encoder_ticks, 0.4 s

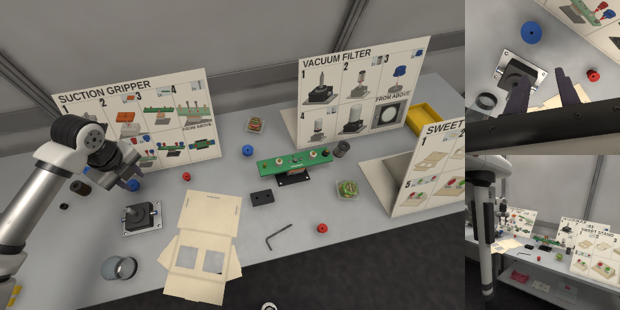R joints -83 94 80 115 82 97 102, 638 189 121, 0 0 -100, 71 -70 0, 38. Torso joints 605. Base. Camera 354 -57 655, 49 -7 -87, -21 -98 -4
1104,3116,2964,3354,2985,3151,3207,38,605,0,0,2048

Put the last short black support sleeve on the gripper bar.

1050,3112,2987,3223,3012,3146,3215,38,605,0,0,2048
